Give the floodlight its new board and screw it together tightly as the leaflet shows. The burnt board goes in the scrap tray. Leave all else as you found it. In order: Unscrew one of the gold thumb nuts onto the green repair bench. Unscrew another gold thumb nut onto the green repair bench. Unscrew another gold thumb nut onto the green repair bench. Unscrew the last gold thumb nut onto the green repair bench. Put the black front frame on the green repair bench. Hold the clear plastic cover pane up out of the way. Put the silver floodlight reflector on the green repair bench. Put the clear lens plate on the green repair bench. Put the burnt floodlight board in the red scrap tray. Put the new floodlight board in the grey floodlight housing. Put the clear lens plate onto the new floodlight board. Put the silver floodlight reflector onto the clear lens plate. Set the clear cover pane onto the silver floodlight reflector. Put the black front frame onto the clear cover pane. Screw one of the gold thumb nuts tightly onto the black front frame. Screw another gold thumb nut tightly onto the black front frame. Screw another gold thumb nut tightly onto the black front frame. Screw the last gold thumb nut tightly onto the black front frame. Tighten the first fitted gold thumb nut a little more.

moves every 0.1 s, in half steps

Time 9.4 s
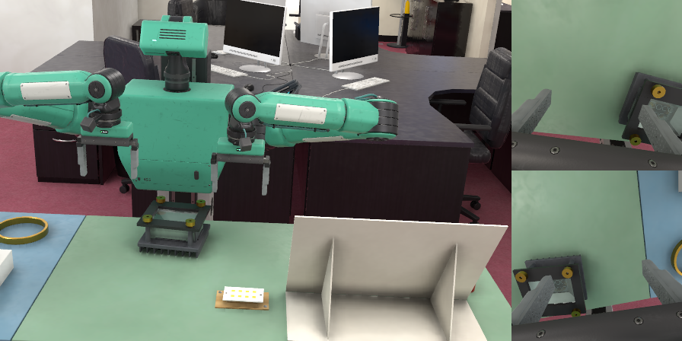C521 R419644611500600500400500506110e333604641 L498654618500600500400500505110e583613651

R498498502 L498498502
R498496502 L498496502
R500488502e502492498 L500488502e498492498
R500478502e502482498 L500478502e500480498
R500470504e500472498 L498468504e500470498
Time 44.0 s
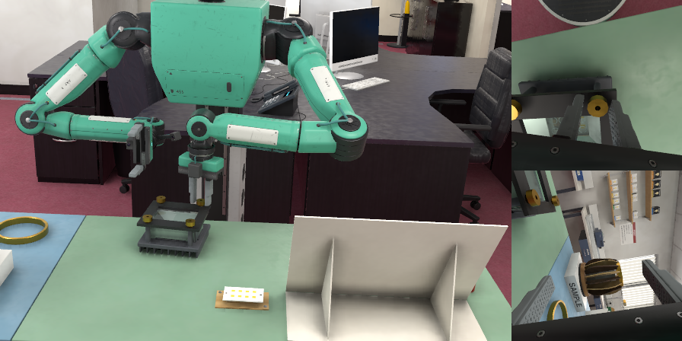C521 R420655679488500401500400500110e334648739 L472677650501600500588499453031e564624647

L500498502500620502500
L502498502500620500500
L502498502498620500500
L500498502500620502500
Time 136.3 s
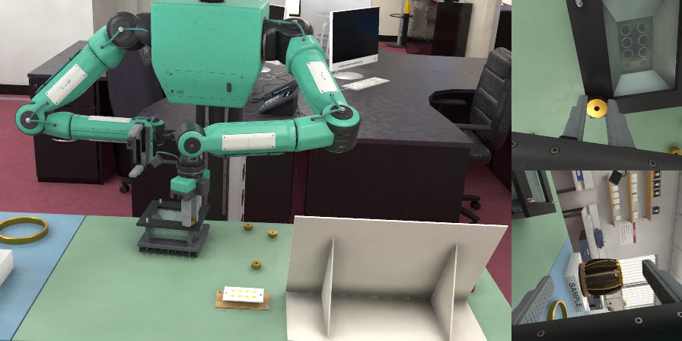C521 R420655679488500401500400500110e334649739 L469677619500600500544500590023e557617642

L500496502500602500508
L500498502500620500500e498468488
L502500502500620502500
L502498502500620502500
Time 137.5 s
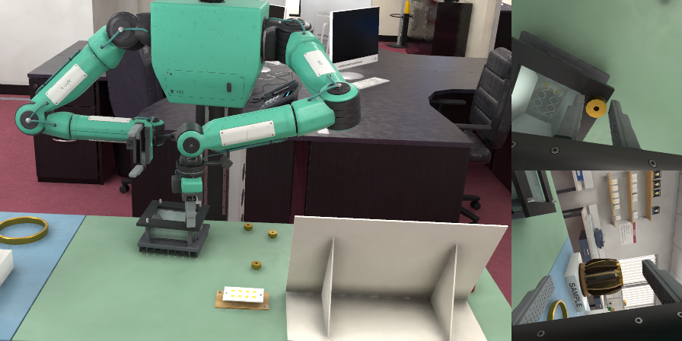C521 R420655679488500401500400500110e334649739 L468677619500600500507500400031e556602637

L500498502500620502500
L502498502500620502500
L502498502500620500500
L502498502498620500500
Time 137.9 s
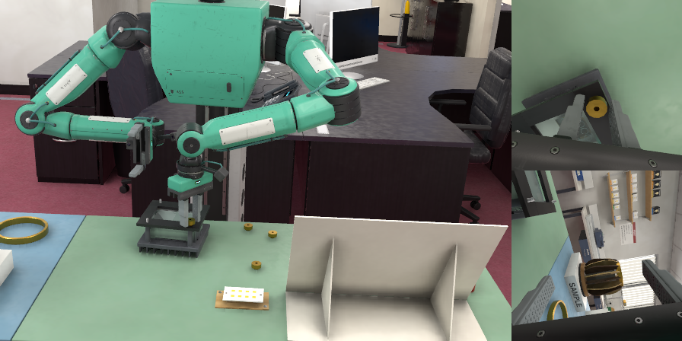C521 R420655679488500401500400500110e334649739 L469677619500600500426500432031e555598636

L500498502498620500500
L500498502500620500500
L500498502500620500500
L502498502500620500500e496484497
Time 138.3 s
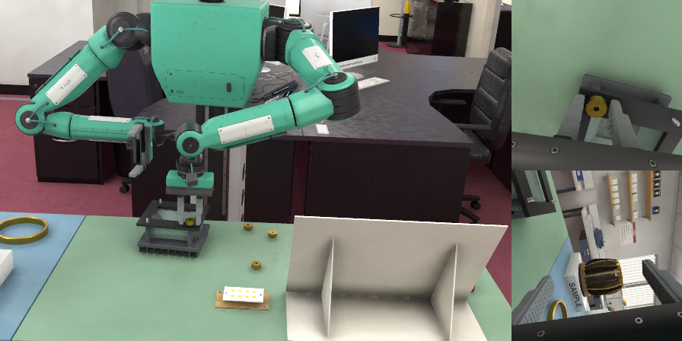C521 R420655679488500401500400500110e334649739 L468677619500600500401500515031e555595635

L502498502500612500469
L502498502500570500500
L502498502500524500500
hold
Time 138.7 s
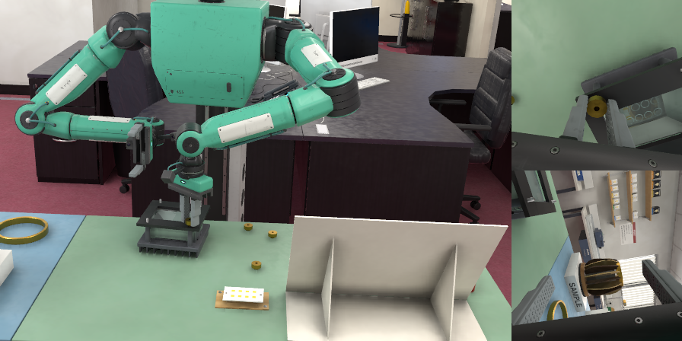C521 R419655679488500401500400500110e334649739 L468677619500600500423500564023e554593635

L502498502500492500500
L502498502500450500500
L502498502500404500500
L502498502500384500500e502510502
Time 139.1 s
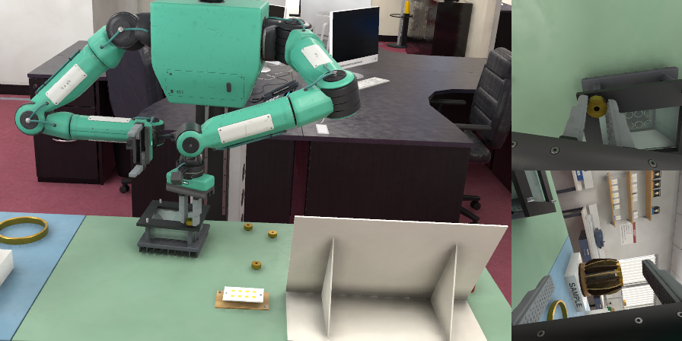C521 R419655679488500401500400500110e334649739 L468677619500600500410500543023e555595635

L502498502500380500500
L500498502500382500500
L500498502500382500500
L500498502500380500500
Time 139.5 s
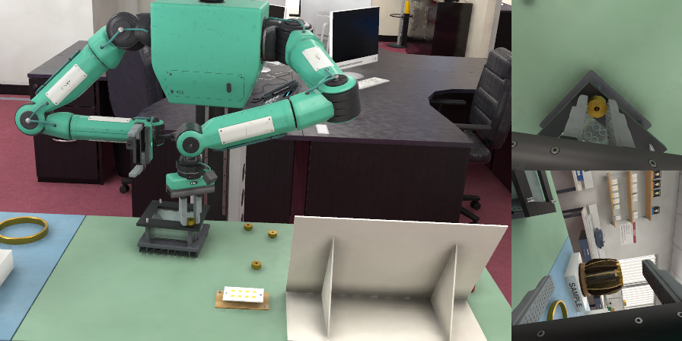C521 R420655679488500401500400500110e334649739 L468677619500600500415500447023e555597635

L500498502500380500500
L500498502500380500500e503514504
L500498502500380500500
L500498502502380500500
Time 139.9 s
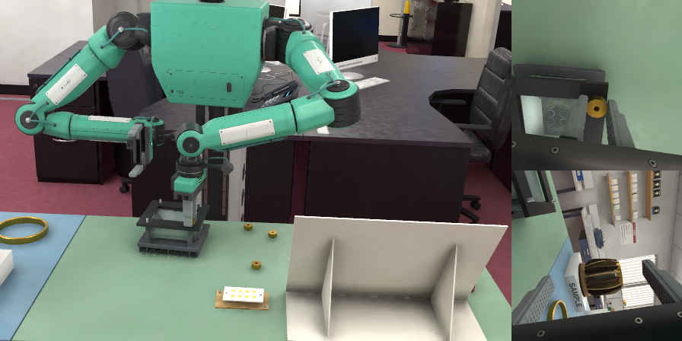C521 R420655679488500401500400500110e334648739 L468677619500600500489500401023e556601636

L500498502502380500500
L500498502500382500500
L500498502500380500500
L500498502500380500500e503518506
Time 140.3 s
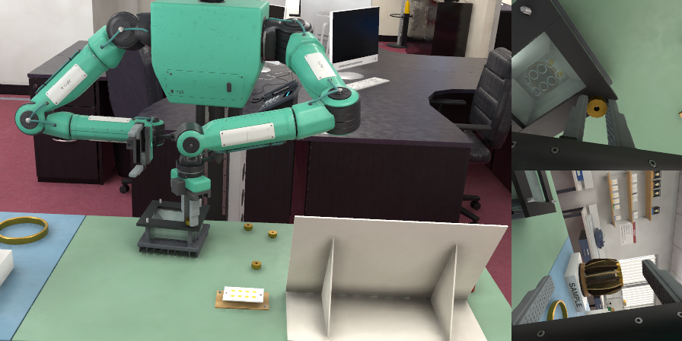C521 R420655679488500401500400500110e334649739 L469677619500600500571500429023e557606638

L500498502500380500500
L500498502500382500500
L500498502500382500500
L500498502500380500500
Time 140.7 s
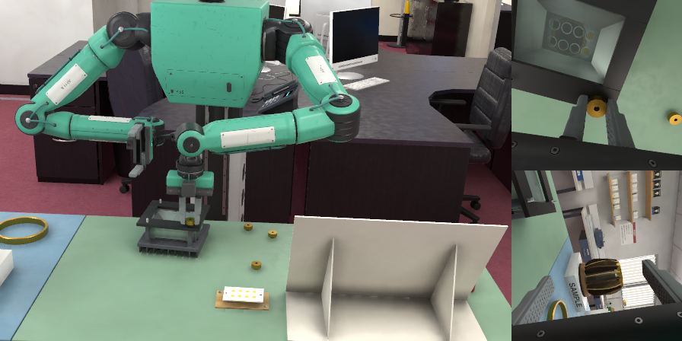C521 R420655679488500401500400500110e334648739 L469677619501600500599499510023e557610639

L500498502500378500500e499520506
L500498502500380500500
L500496502502382500500
L500494502502380500500
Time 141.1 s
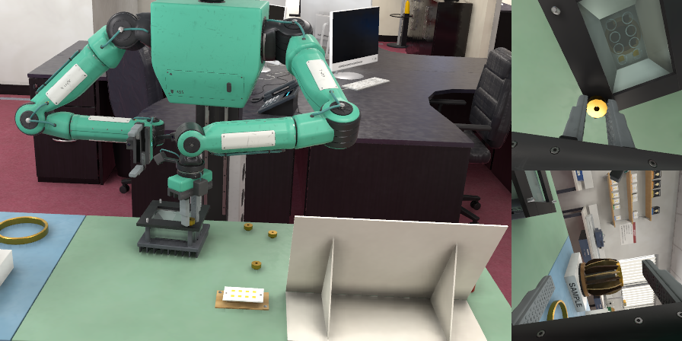C521 R420655679488500401500400500110e334649739 L469677619500600500554500584023e557615641

L500490502500388500500
L500492502500430500500
hold
L501498504500496500500
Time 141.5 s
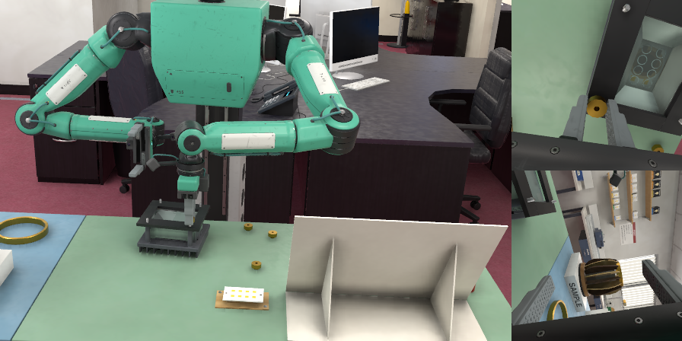C521 R420655679488500401500400500110e334649739 L468676619500600500503500600023e557619643

hold
L500498502
L502494502500502502500
L506474503500512502500
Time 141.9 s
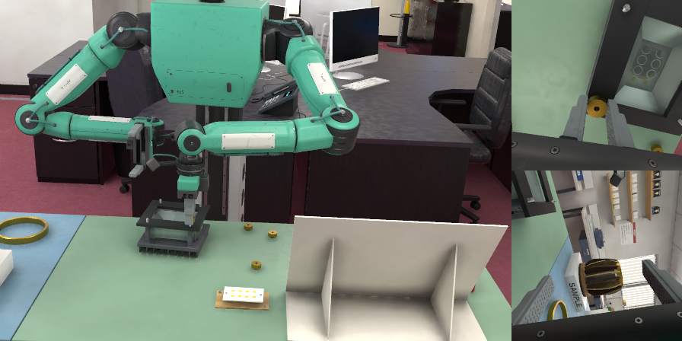C521 R420655679488500401500400500110e334649739 L468675619500600500503500600023e557619643

L517456504500522500500
L547456506500524500500
L576468510500526500500
L592500512500526500500
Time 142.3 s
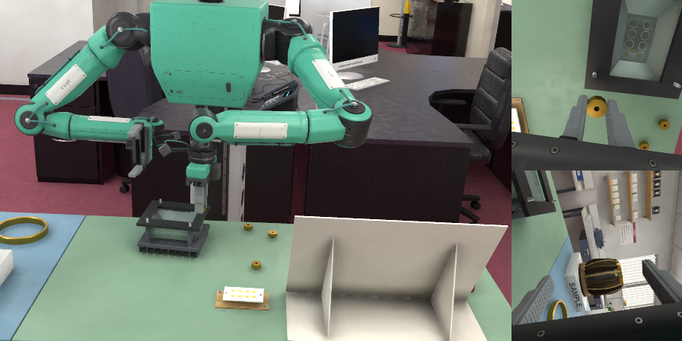C521 R419655679488500401500400500110e334649739 L475668620500600500518500598023e567614644

L597532513500526500500e583492535
L597550513502526500500
L595554513500524500500
L593556514500524500500
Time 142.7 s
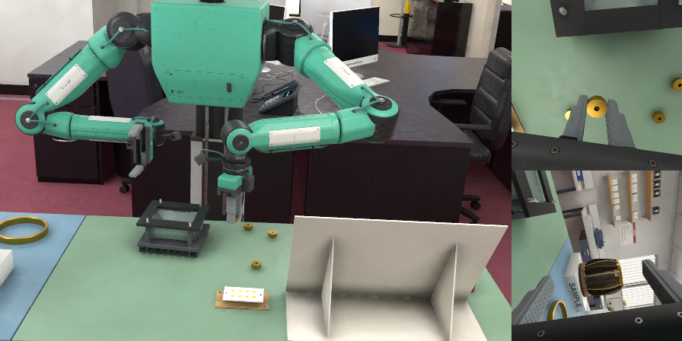C521 R420655679488500401500400500110e334649739 L498677623500600500539500592023e584613653

L595556513500526500500
L595554513500526500500
L592554512500524500500
L584556511500524500500e548492544
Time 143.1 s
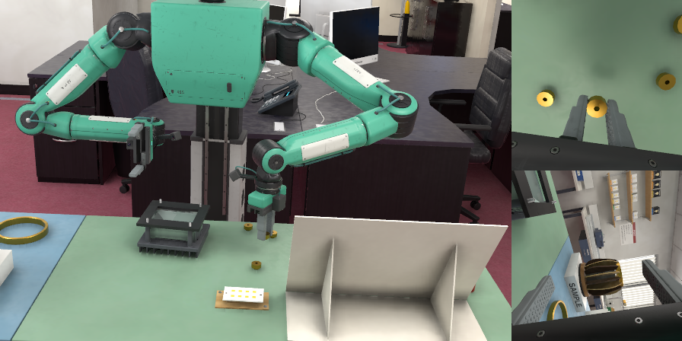C521 R420655679488500401500400500110e334649739 L516687626500600501554500584023e599613665

L570554511498526500500e535492534
L541544507498526500500
L515530504500524500500
L502514502500514500500
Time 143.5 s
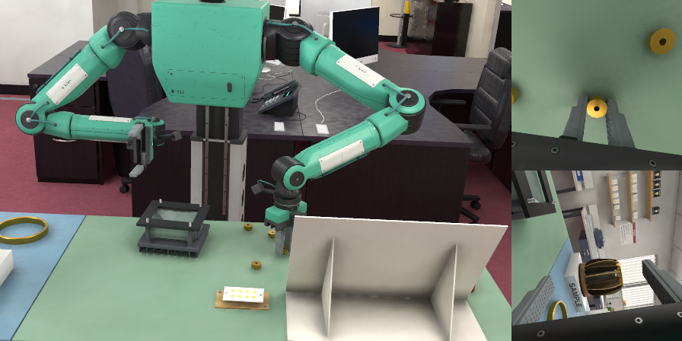C521 R420655679488500401500400500110e334649739 L528699627500600501571500571023e603613670

hold
L500504502500500500500
hold
L500504502500500500513
hold
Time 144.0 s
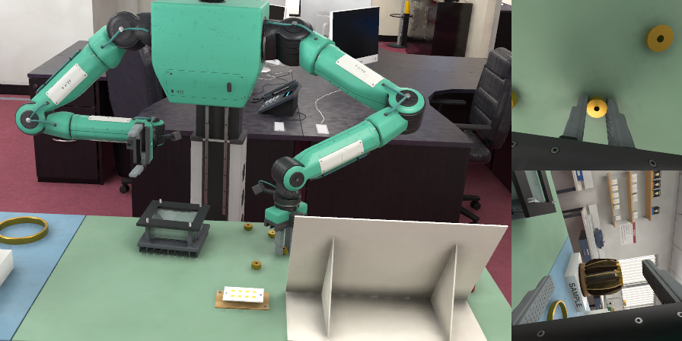C521 R420655679488500401500400500110e334649739 L528699627500600500572500569023e604613670

hold
hold
hold
hold
hold
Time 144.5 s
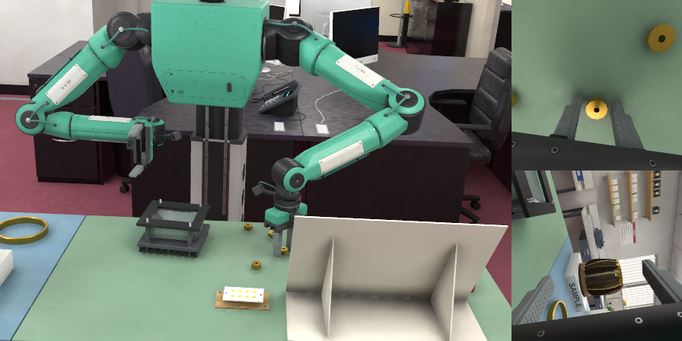C521 R420655679488500401500400500110e334649739 L528699627500600501572500569036e603613670

L494478503500506500500
L482456502500516500506
L452444504500526500500
L424444508500532500500
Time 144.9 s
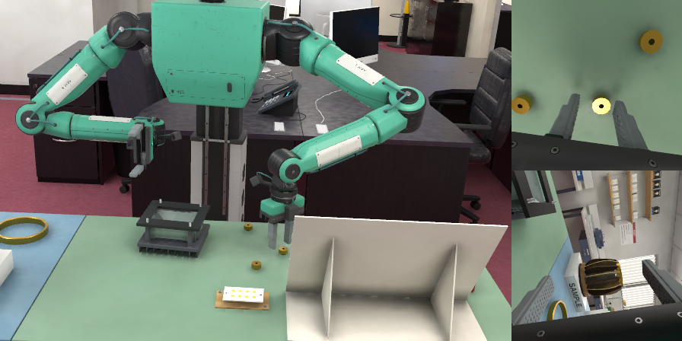C521 R420655679488500401500400500110e334649739 L524692628500600501579500561042e602611667

L411444510500536500500
L409444510500536500500e442494445
L409446510498536500500e438490444
L409446510498538500500
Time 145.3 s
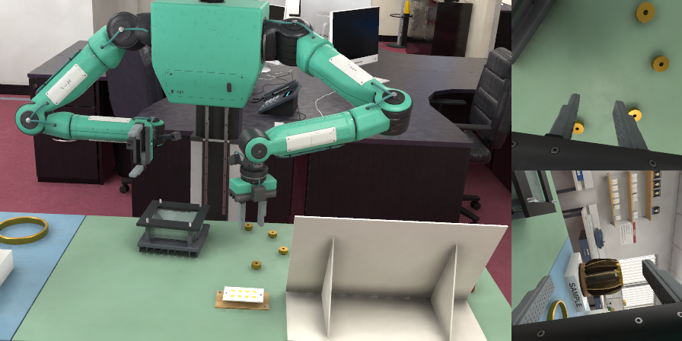C521 R420655679488500401500400500110e334649739 L504681629500600500593500538042e590610656

L411446510500536500500
L411446510500536500500
L409446510500536500500
L414448508500536500500
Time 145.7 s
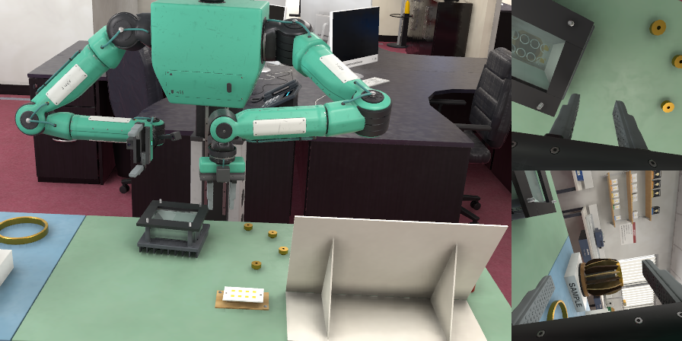C521 R420655679488500401500400500110e334649739 L484669630500600500599500511042e574608645

L430458507500536500500
L452470506500534500500
L476484505500522502500
L494494503
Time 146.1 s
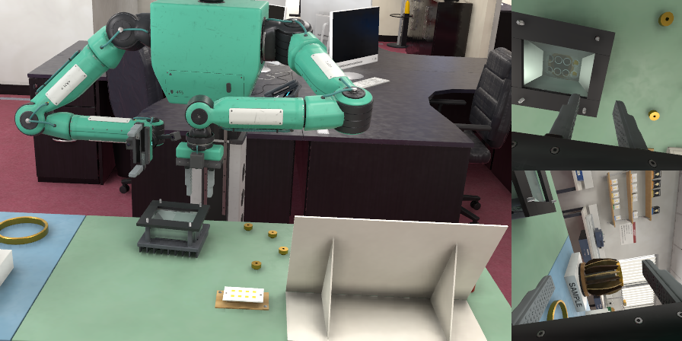C521 R419655679488500401500400500110e334649739 L473663631501600500599499489042e564605640

hold
hold
L503520510
L504544518
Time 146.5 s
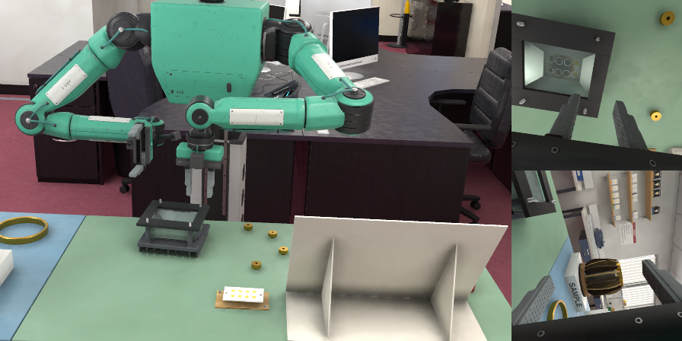C521 R420655679488500401500400500110e334649739 L473664631500600500599500488042e564606640

L504564518e501526508
L504570512498498500500
L503558508
L503540504
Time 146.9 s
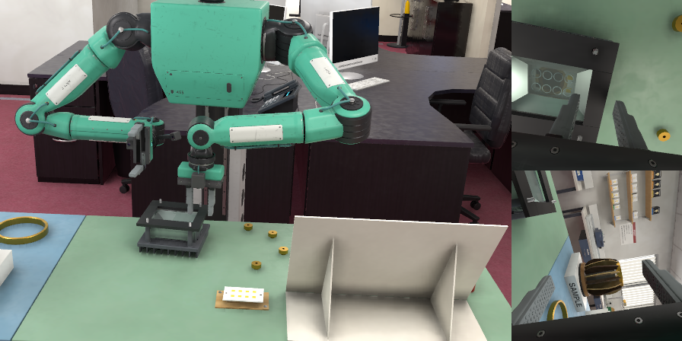C521 R420655679488500401500400500110e334649739 L474678634500600500599500488042e564612642

L502518502
L500504502
hold
L500498502500500500460
L502498502500500500460
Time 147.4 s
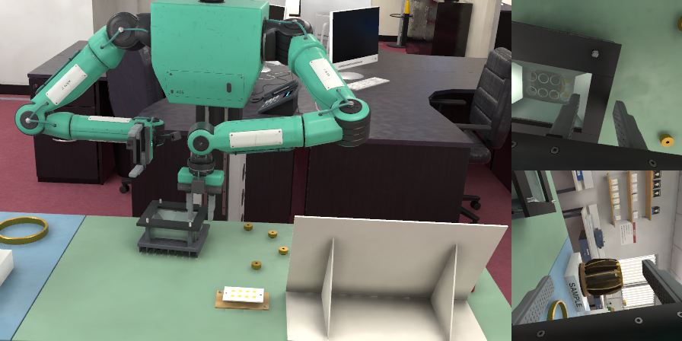C521 R420655679488500401500400500110e334649739 L474681634500600500599500488042e564614643

L502498502500500500460
L502498502500500500477
hold
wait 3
L502474502
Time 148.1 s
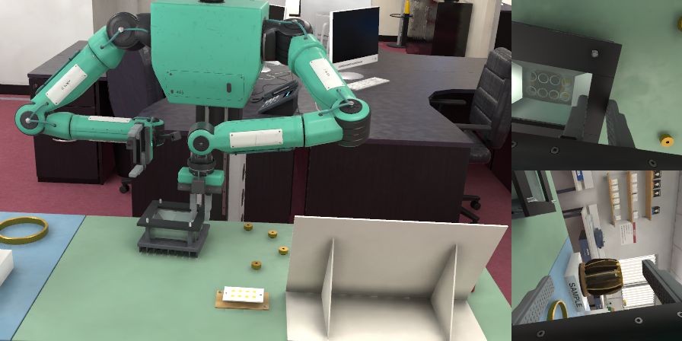C521 R420655679488500401500400500110e334649739 L474681634500600500599500488024e564614643

L500450498
L496436482
L491438465
L484460438
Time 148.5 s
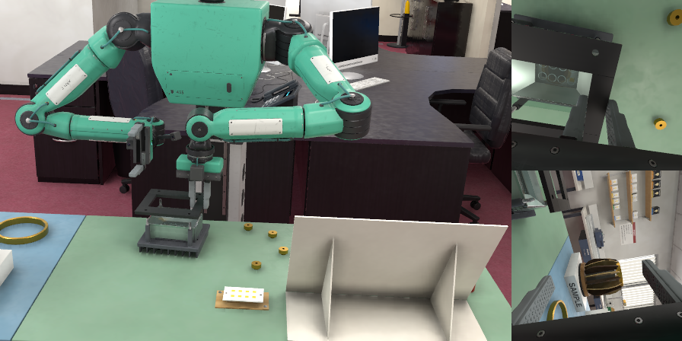C521 R420655679488500401500400500110e334649739 L473670630500600500599500488024e563608640

L478482414
L475502404
L475510404
L475516406
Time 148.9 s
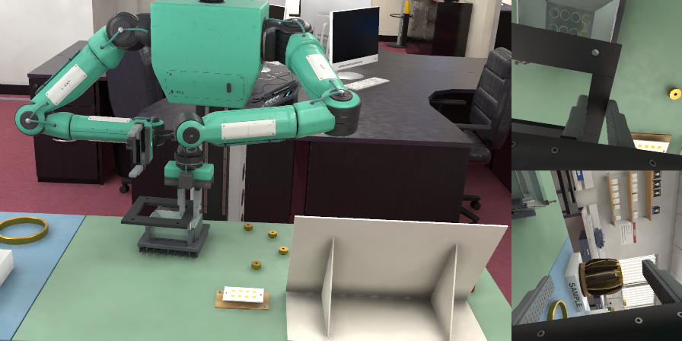C521 R420655679488500401500400500110e334649739 L469669613501600501599499488024e555606637

L478520410
L482536430
L487556449
L491576463
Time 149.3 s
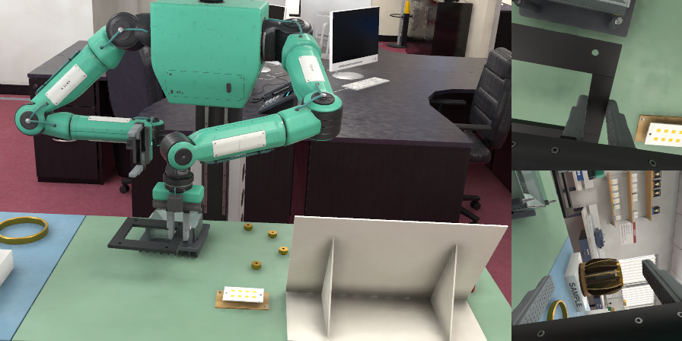C521 R419655679488500401500400500110e334649739 L464676595501600501599499489024e544609636

L494586471
L495586478
L496574482
L499552490
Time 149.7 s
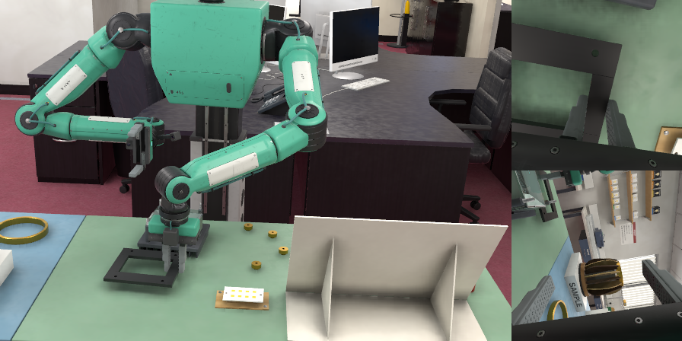C521 R419655679488500401500400500110e334649739 L463696588501600501599499489024e536617638

L500532498
L500512502
hold
L503498504
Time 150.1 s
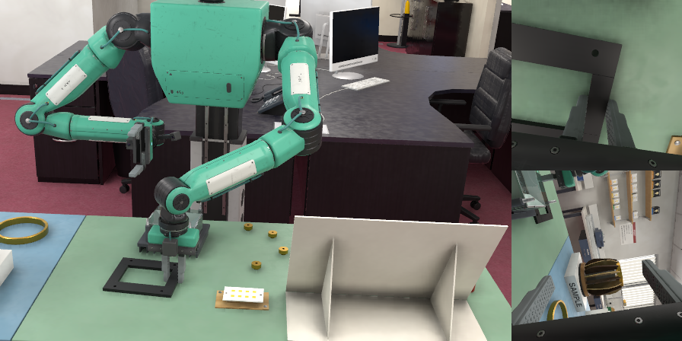C521 R419655679488500401500400500110e334649739 L463700587500600500599500488024e534619639

hold
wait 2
L502500502498500500519
hold
hold
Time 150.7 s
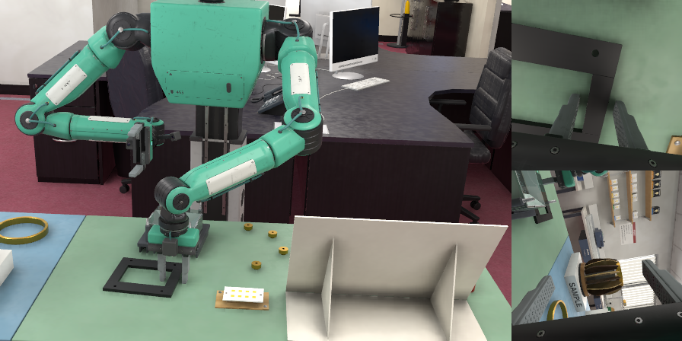C521 R419655679488500401500400500110e334649739 L463700587500600500599500488043e535619639

hold
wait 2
R519508493500500500460 L501478506500508500500
R538520485500500500460 L498454512500518500540
R557530476500500500460 L494432529500534502540
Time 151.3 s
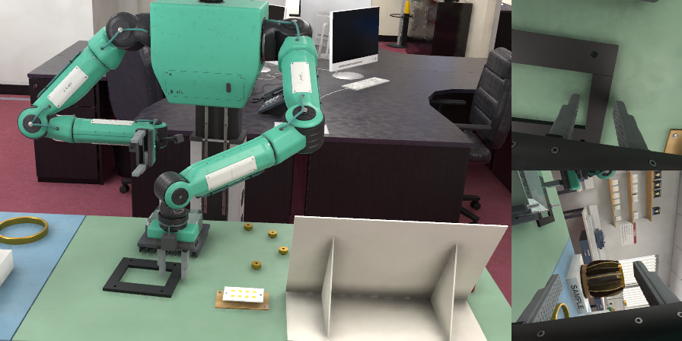C521 R423658677488500401500400500078e338652738 L462696588500600500598500482043e536617638

R571538470500500500460e568552467 L492422545500550502540
R578540467500500500471e574550462 L489418554500556500540
R578542467e576548466 L485418556502558500540
R576542468e575542470 L482426563502558500540
